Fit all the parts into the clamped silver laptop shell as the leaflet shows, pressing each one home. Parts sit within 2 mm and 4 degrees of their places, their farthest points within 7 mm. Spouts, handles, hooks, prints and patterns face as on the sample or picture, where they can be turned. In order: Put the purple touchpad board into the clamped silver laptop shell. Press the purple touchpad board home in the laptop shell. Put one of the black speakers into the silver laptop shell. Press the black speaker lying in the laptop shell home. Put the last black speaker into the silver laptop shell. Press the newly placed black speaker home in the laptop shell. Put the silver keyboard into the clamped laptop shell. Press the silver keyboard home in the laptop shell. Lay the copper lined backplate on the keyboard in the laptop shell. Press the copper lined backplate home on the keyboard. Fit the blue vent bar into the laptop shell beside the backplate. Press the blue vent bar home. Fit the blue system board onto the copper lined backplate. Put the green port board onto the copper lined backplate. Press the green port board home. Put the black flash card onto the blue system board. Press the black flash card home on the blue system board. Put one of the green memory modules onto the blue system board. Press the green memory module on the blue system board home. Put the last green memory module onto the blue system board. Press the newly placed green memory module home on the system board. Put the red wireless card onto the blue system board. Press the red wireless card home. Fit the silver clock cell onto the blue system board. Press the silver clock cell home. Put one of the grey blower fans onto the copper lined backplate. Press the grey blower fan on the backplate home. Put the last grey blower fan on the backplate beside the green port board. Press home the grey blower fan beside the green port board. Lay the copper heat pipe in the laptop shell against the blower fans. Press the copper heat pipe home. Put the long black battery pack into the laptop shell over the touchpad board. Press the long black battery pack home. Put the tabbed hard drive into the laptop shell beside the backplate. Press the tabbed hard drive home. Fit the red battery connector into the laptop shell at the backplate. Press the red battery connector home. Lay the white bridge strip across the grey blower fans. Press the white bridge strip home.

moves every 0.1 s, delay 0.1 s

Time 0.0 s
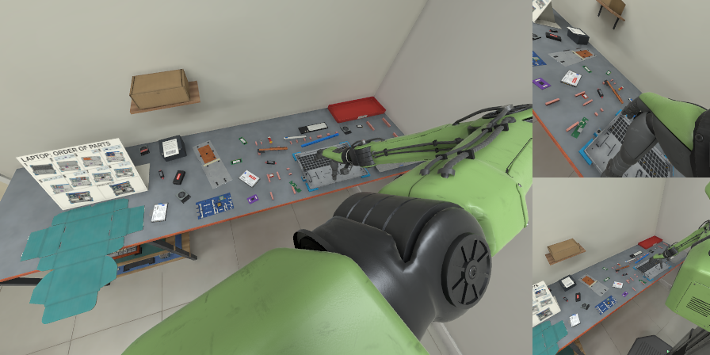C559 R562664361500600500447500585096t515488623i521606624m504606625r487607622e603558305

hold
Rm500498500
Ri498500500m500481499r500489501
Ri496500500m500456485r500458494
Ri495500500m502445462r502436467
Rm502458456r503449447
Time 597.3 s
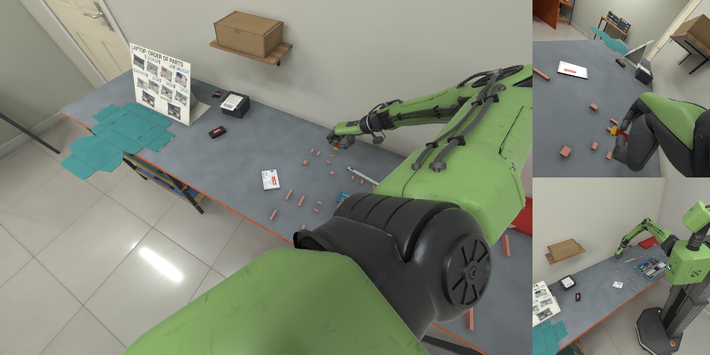C559 R571647377498600501413497550002t518534606i518558608m506544568r490541561e596549315

B490500494
B477500486
B463501477
R504498496 B451501469
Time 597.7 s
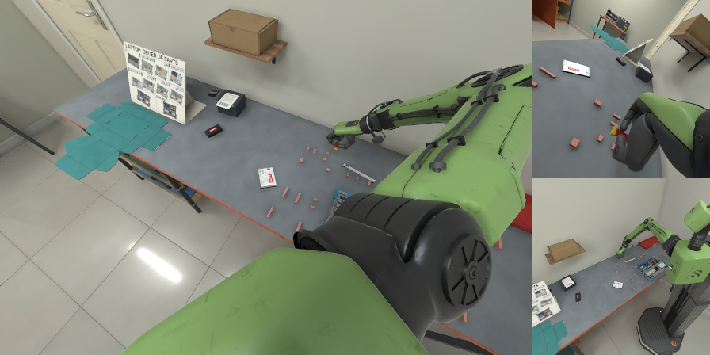C559 R571647376498600501413498550002t518534606i518558608m506544568r490541561e597549314

B442502464
R501499498 B436502461
B433502460
B434502461
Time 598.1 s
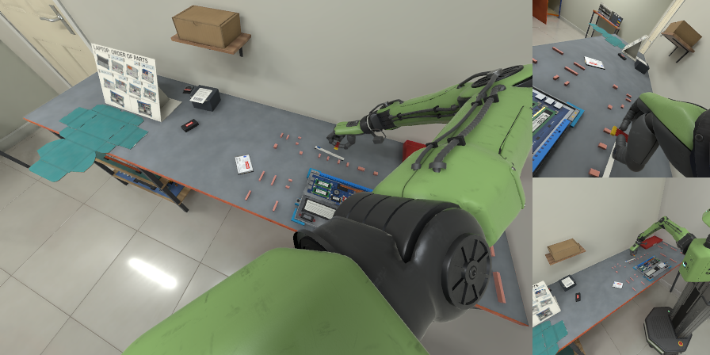C559 R571647377498600501413497550002t518534606i518558608m506544568r490541561e596549315

B439502462
B446502466
B456501473
B468501481
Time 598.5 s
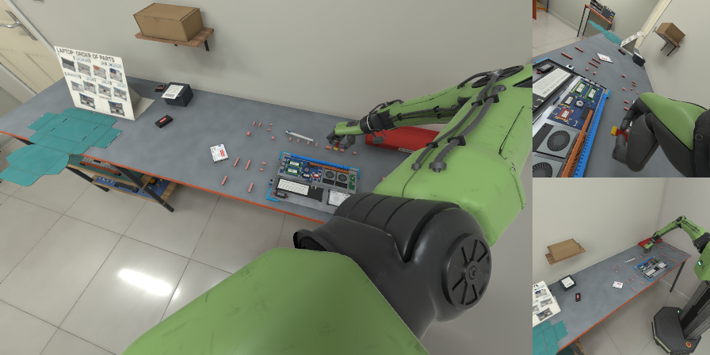C559 R571647377497600502413497550002t518534606i518558608m506544568r490541561e593549319

B483500489
R497501502
hold
hold
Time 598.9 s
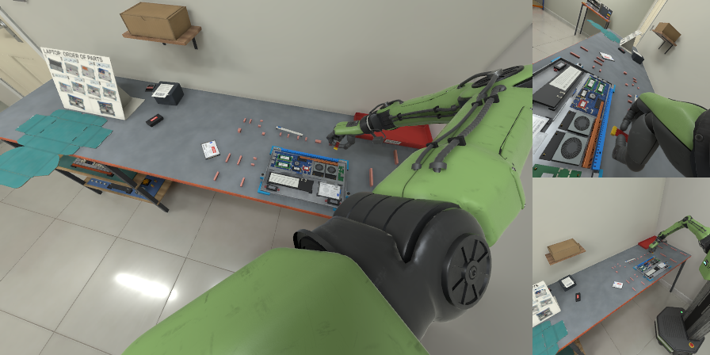C559 R571647377497600502413497550002t518534606i518558608m506544568r490541561e596549316

hold
hold
hold
hold
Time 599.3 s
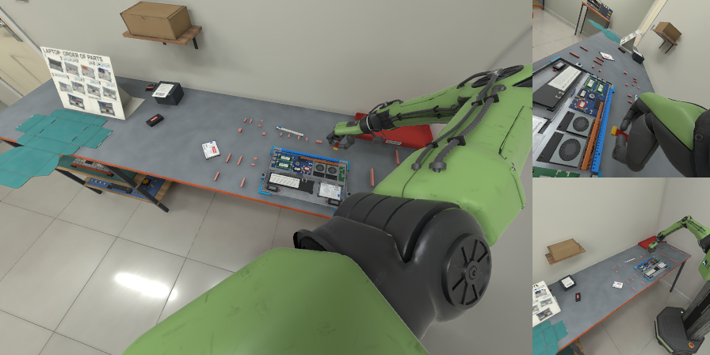C559 R571647377497600501413497550002t518534606i518558608m506544568r490541561e596549316

hold
R491503495500498500500
R481506489500496500500
R470509482499494500500
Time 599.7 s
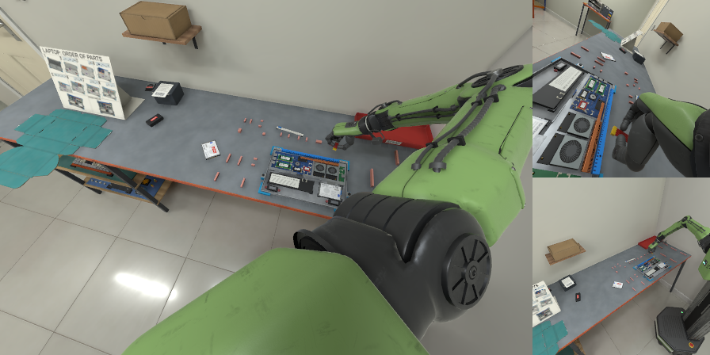C559 R569648375497600501412497548002t518534606i518558608m506544568r490541561e596549315

R463510477499493500500
R460510473499492500500
R461509470499492500500
R463507468499492501500
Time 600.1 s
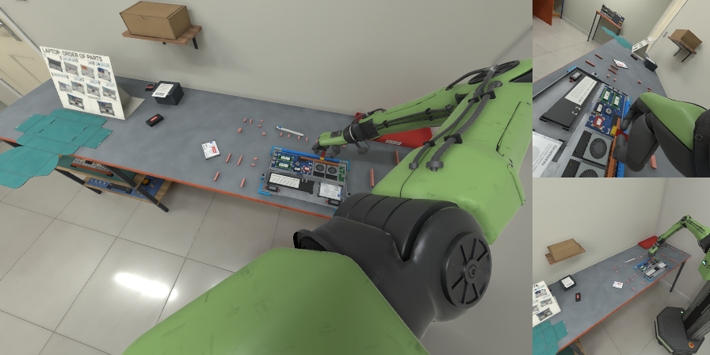C559 R554652366498600500408498539002t518534606i518558608m506544568r490541561e595548317

R465504467499492501500
R471502472500493501500
R478501478500495500500
R488500488
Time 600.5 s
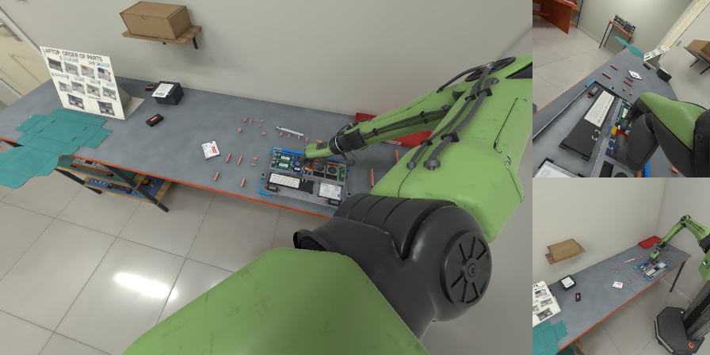C559 R541654353497600499404498529002t518534606i518558608m506544568r490541561e594547318

hold
R500500499500500501500
hold
hold
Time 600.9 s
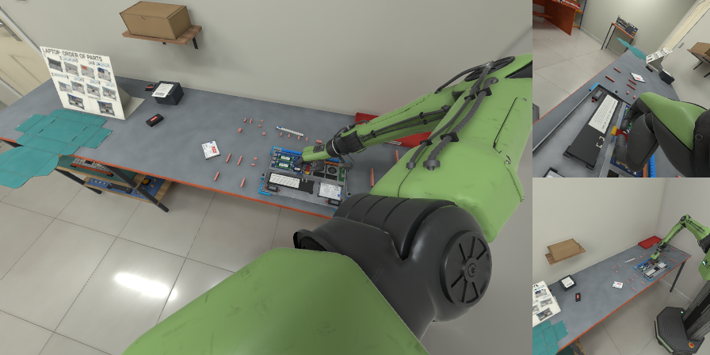C559 R539654351497600499404497528002t518534606i518558608m506544568r490541561e594547318

hold
R500505500e499504501
R500513500e499512501
R500521500e499519501
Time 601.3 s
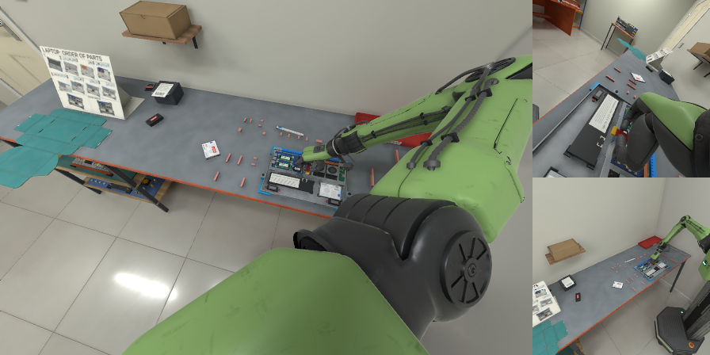C559 R540654351497600499404497528002t518534606i518558608m506544568r490541561e594547318

R499523501e499522501
R499520501e499520501
R499511500e499512501
hold
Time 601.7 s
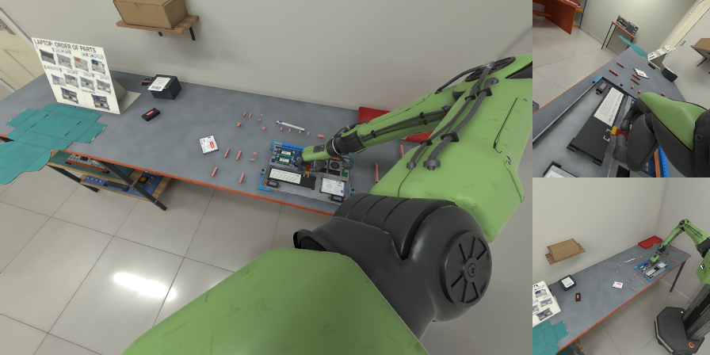C559 R539654351497600499404497528002t518534606i518558608m506544568r490541561e594547318

hold
hold
hold
hold
hold
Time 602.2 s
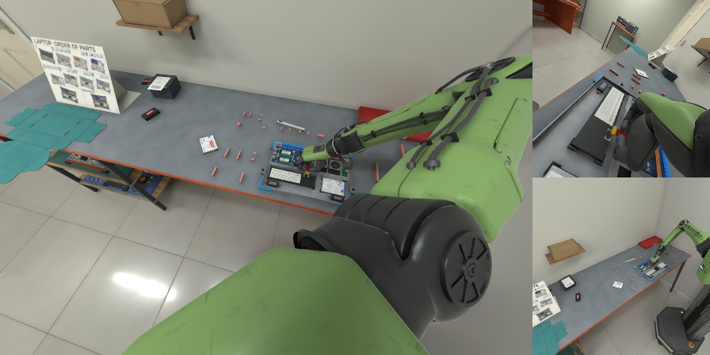C559 R539654351497600499404497528002t518534606i518558608m506544568r490541561e594547318

R500501499
hold
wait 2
R500502500
R500506500e501507499
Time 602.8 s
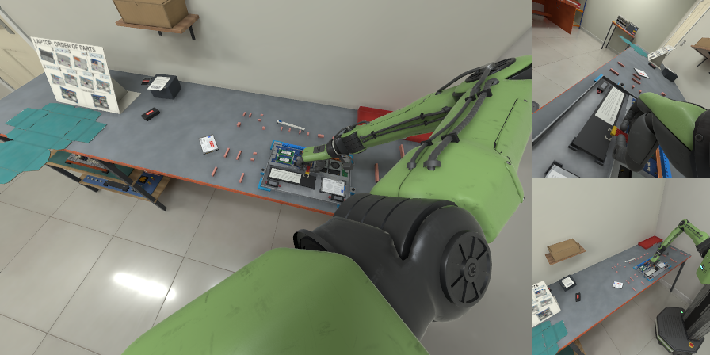C559 R540654351497600499404497528002t518534606i518558608m506544568r490541561e594547318

R500510500e500511500
R500509501e500510500
hold
hold
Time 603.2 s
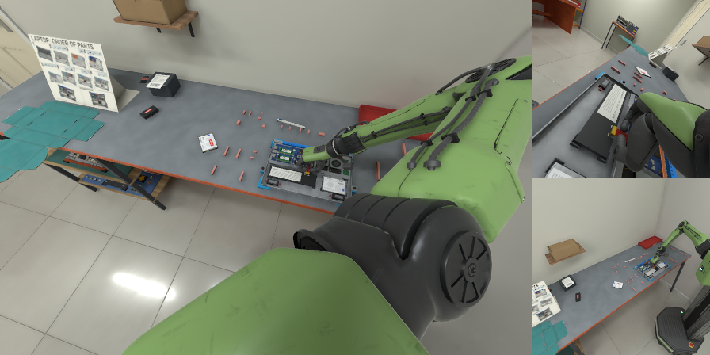C559 R540654351497600499404497528002t518534606i518558608m506544568r490541561e594547318

hold
R500500500
hold
Rt500501499i500498499
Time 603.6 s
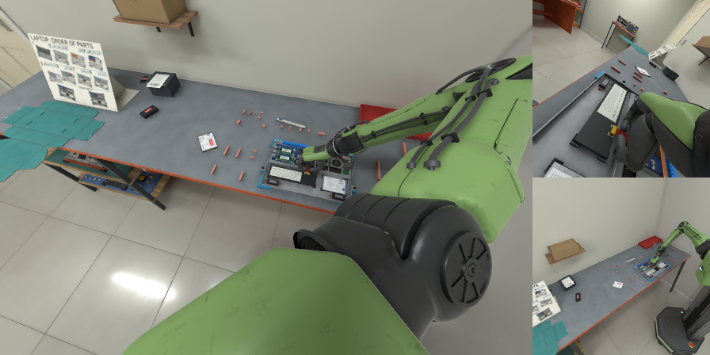C559 R540654351497600499404497528002t518534606i518558608m506544568r490541561e594547318

Rt500501500i500499500
Rt500499500i500501500
Rt500497500i500503500
Rt500495501i499505500
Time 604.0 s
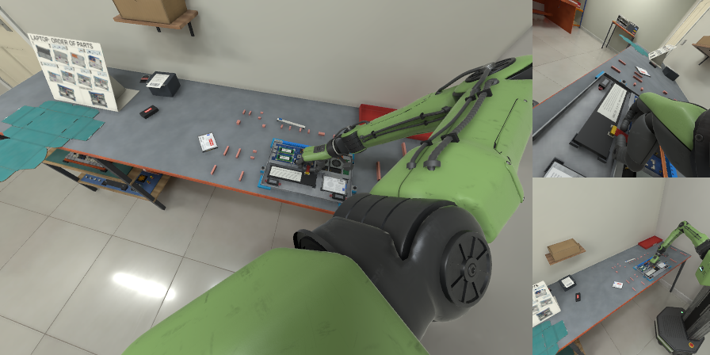C559 R540654351497600499404497528004t518533606i518559608m506544568r490541561e594547318

Rt500496500i499507500m500500502r500500502
Rm500499504r500499504
Rm500499505r500499504
hold
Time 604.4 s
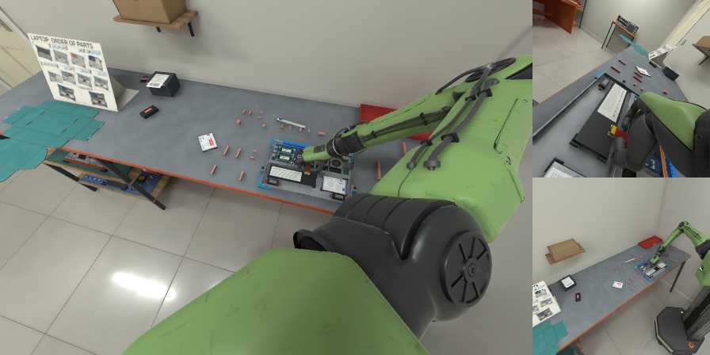C559 R540654351497600499404497528011t518529606i517565608m506543572r490540564e594547318

Rm500500502r500500502
hold
Rm500500501
hold
R499499500
R499493500e501494499
R500486499e501487499
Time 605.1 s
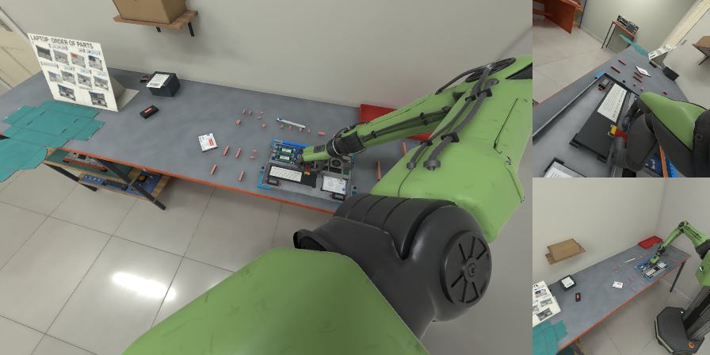C559 R539654351497600499404497528011t518529606i517566608m506543574r490540566e594547318

R500482499e501483499
R500486499e501487499
hold
hold
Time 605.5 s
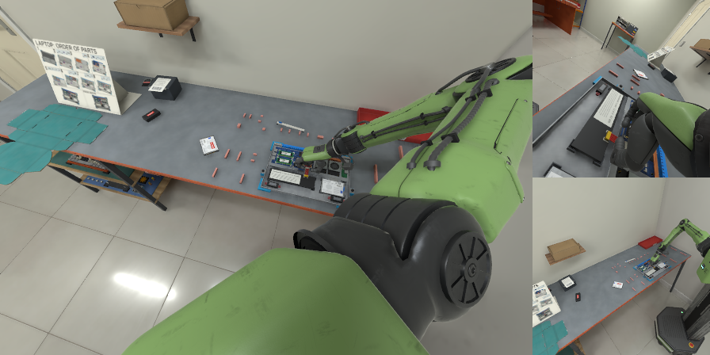C559 R539654351497600499404497528011t518529606i517566608m506543574r490540566e594547318

hold
R500500500
hold
Rt501501501i500501501
Rt520511503i499512507m499501512r500499504
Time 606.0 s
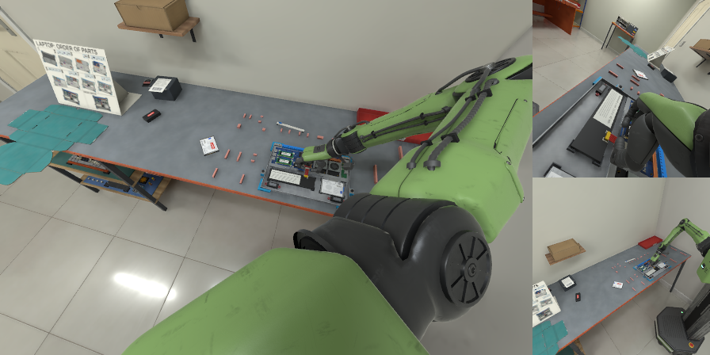C559 R540654351497600499404497528011t518529607i517566609m506543574r490540566e594547318

Rt540528497i500545507m498521541r499504526
Rt545546484i507567494m497571548r496539552
Rt528555471i507560482m499602518r493592535
Rt503551467i509534481m500585491r494599504
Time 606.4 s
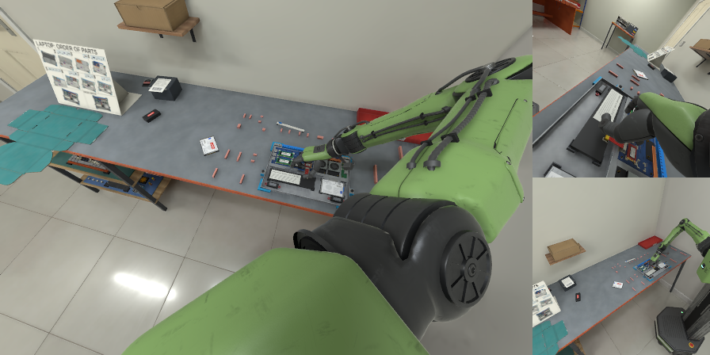C559 R540654351497600499404497528033t568571595i522631608m503607626r486577619e594547318

Rt489533478m501542480r496567479
Rt492513490i503502498r500518489
Rt496497504i496483515m500486509r500500499
Rt495481512i491452529m499442518r501468517
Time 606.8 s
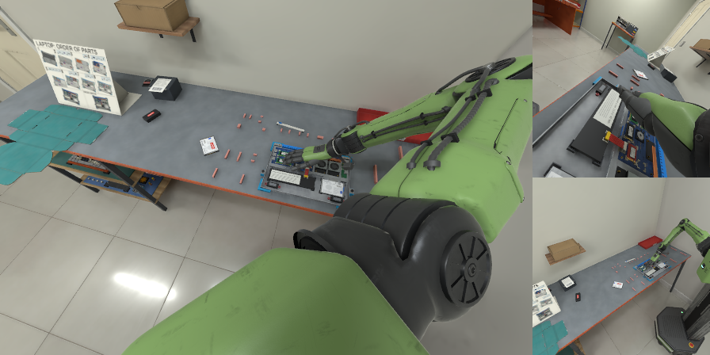C559 R540654351497600499404497528027t560602573i526642599m504648607r483641602e594547318

Rt485467514i492420525m501405492r504420508
Rt473457506i496424511m502416458r507406469
Rt470462496i500452499m500454452r506435451
Rt479474494i500484497m500488471
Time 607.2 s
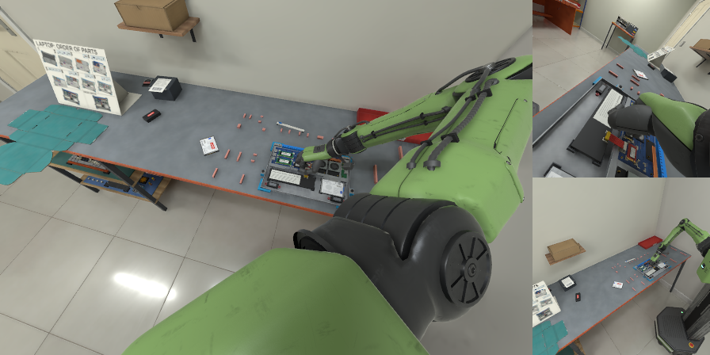C559 R540654351497600499404497528000t534559586i517554626m505545584r489542584e594547318

Rt489487496i500498499m501498492
Rt493497496i500497499m501500497r500500494
R500500500500500501500t497498498i500496499r500500496
R502500500499500501500
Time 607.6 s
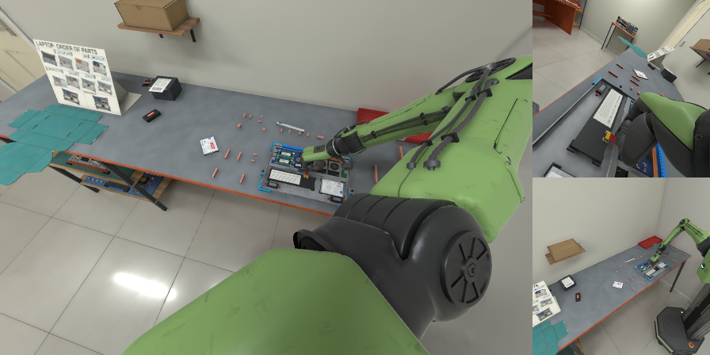C559 R540654351496600499404497528000t522546581i517549625m506544575r490540567e594547318

R503500500499499501500t499499499
hold
hold
hold
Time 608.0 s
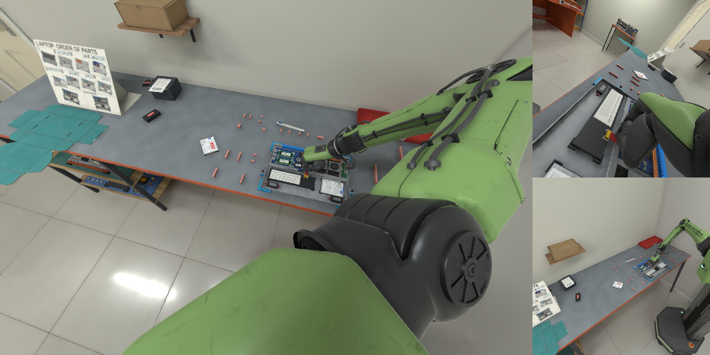C559 R540654351495600498404496528000t521545580i517548625m506544575r490540566e594548317

R500501500
R500506500e500506500
R500512500e500512500
R500513500e500513500
R501510500e500509500
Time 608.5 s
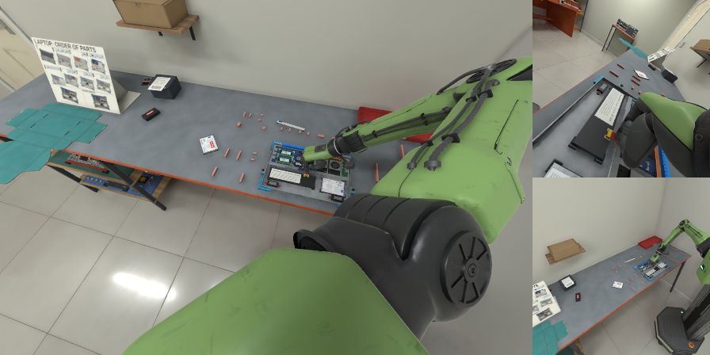C559 R540652352495600498404496527000t521544580i518544623m506544575r490540566e594547319

hold
hold
hold
hold
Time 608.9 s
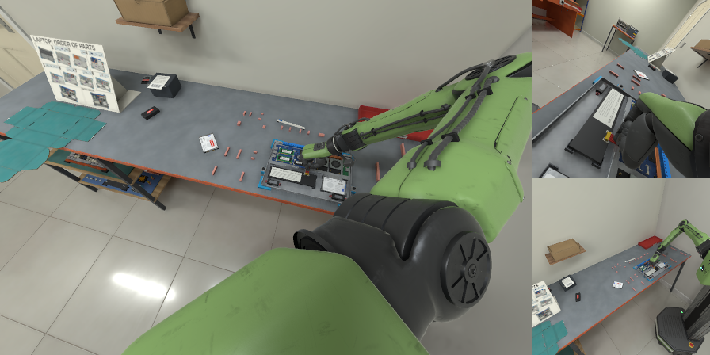C559 R539652353495600498404496527000t521544580i518541622m506544575r490540566e594547319

R506505497i499508503e503501497
R506498497i498509503e503494497
R506489497i498510503e503486497
R503477498i498509503e501479498
R500468499500500500500i500501500e499474501
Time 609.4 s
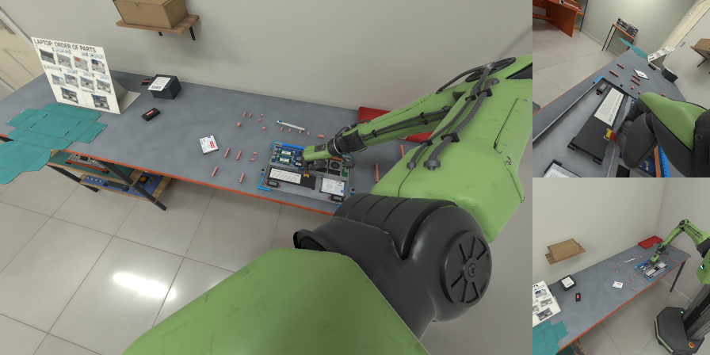C559 R540654351495600497404496528000t521544580i517550625m506544575r490540566e594546317

R499468499i501496499e499474501
R501471499i501496499e499475501
R502474498i500497499e500477500
R502476498i500499500e501477499
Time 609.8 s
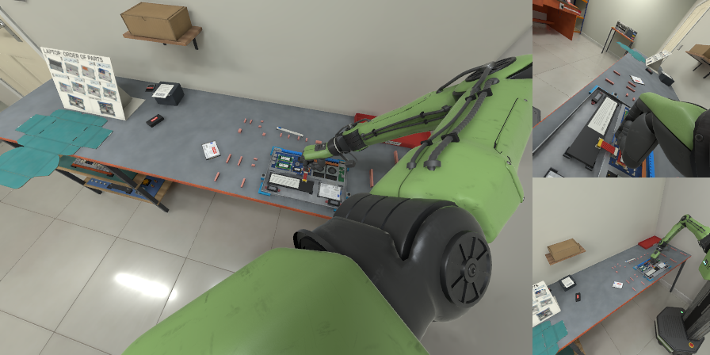C559 R540653352494600497404496527000t521544580i517549625m506544575r490540566e594547318

R501481497e502479498
R500489498e501488499
R500497499
hold
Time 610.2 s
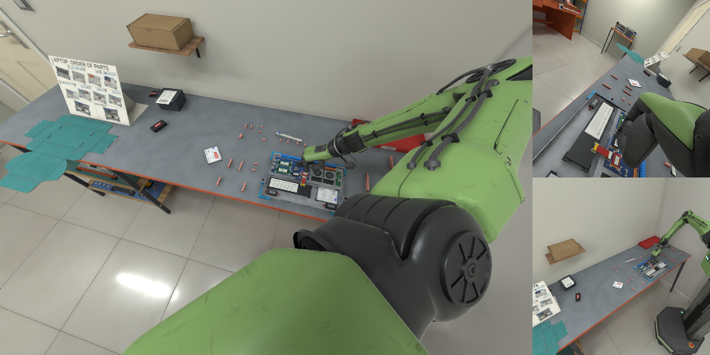C559 R540654351495600497404496528000t521544580i517548625m506544575r490540566e594548318

hold
hold
hold
Rt500500507i499507502
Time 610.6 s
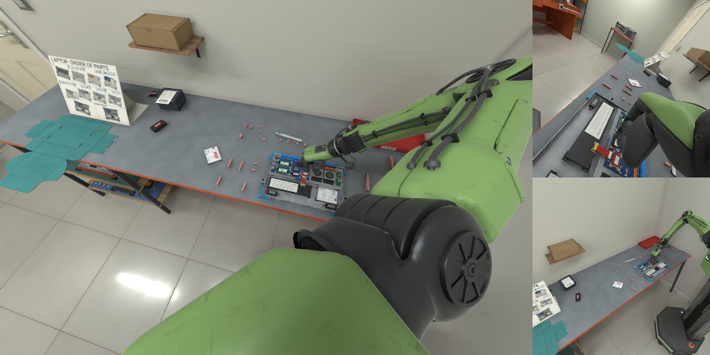C559 R540654351495600497404496528000t521544580i517548625m506544575r490540566e594547318

Rt498493527i497525504
Rt495470542i497544502
Rt495452536i499543499
Rt496451517i500536495
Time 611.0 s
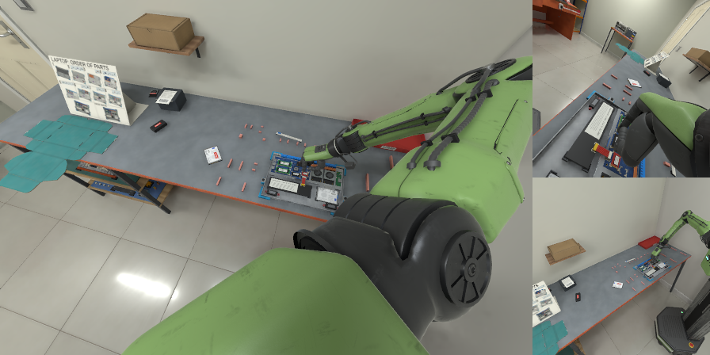C559 R540654351495600497404496528017t518530616i514578629m506544575r490540566e594547318

Rt499470501
Rt499486497
hold
hold
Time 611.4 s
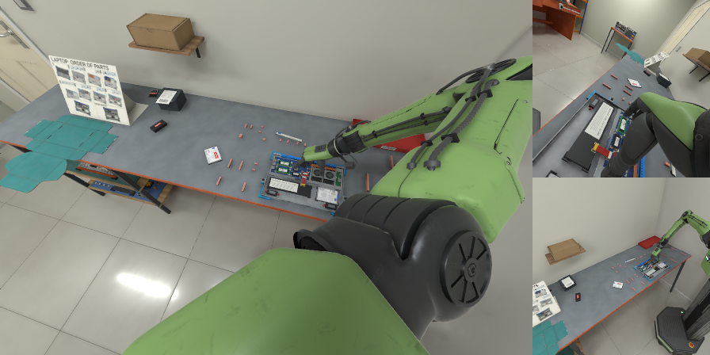C559 R540654351495600497404496528071t515488623i515605624m506544575r490540566e594547318

R501503498501504500500t500507501i500497501
R503507495501509500500t500512502i500488502
R505511493501514500500t500514501
R506513492501517500500t500511497i500488498
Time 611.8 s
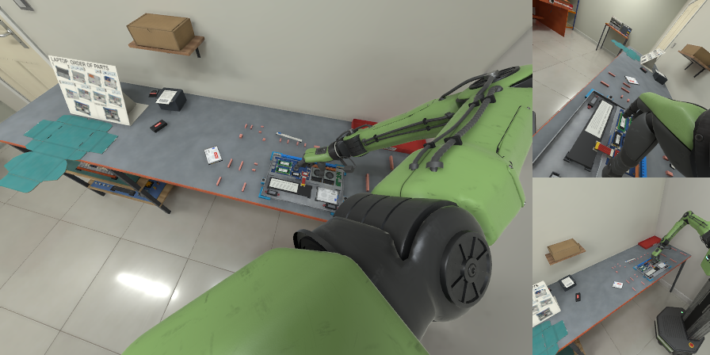C559 R541657350495600499408496538056t515499625i515595626m506544575r490540566e598551314

R505514492501519500500t500510492i500490492
R505513492502519500500t500512484i500489486
R505511493502518499500t500510485i501489484
R505510494501519499500t501511489i501490489
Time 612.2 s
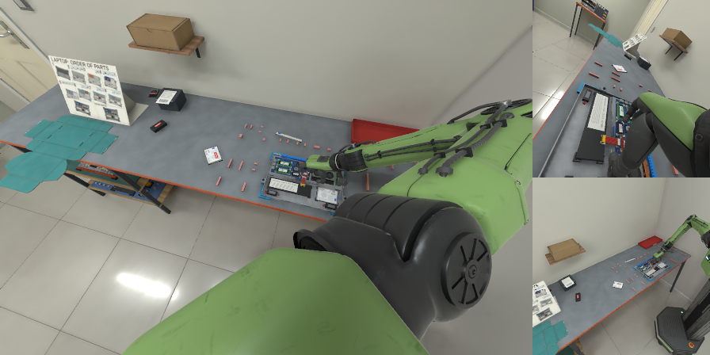C559 R544662347496600502421495561033t516514611i515580612m506544575r490540566e604559304

R504508495501519500500t502511496i502490496
R504507495501519500500t501510498i501490499
R504506496501518500500t501510500i501488500
R505506497501518499500i501495500
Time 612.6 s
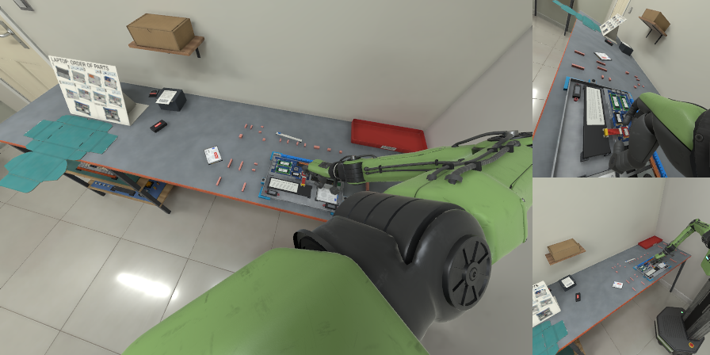C559 R546665345497600504440495580014t517526606i517567608m506544575r490540566e607567295

R504505497501519499500i501495500
R504504497501519500500t500504500i500499500
R503502498501519500500t500499498i501493497m500500498r500500499
R504502499500519500500t500498500i500498500m500500499
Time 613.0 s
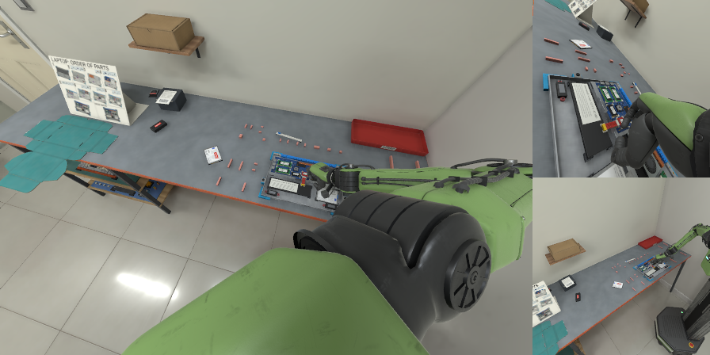C559 R548667344499600506463494593007t517531606i518562607m506544574r490540566e608577286

R503501500500519500500t500501500i500499500
R503501501501519500500t501508498i501495498m500500499r500500499
R501500502501518500500t500502500i500500501m500500501r500500501
R501499502500518500500t500503498i500497499m500500501r501500500
